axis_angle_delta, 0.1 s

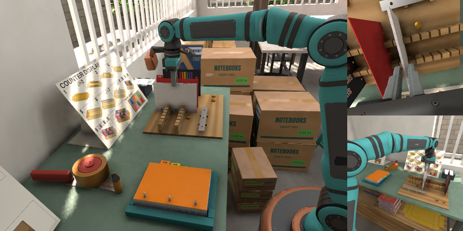R 595 -474 979, 0 0 -100, 29 96 0, 13. Base. Camera 669 472 1369, -5 -86 -51, -99 9 -5

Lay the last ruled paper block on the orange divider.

position: 0.0 0.0 -1.7
base: 0.0 0.0 0.0
